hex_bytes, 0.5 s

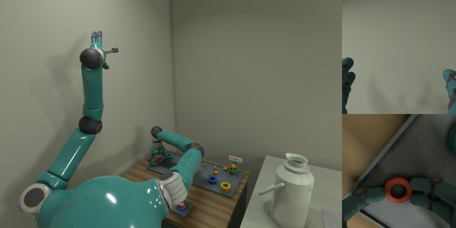R -112 750 1169, 0 100 0, 97 0 23, 31, tips 0 -26 129, 12 22 130, -12 22 130. L -308 26 979, -13 -8 99, 11 99 9, 126, tips 0 75 145, 12 -74 147, -12 -74 147. Base. Camera 756, -2 33 94, 100 5 0

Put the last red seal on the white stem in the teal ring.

7C37E4751800800800E1380081E8108007DF8058007DF805800800800800800800000800800800800800800800800800800800800
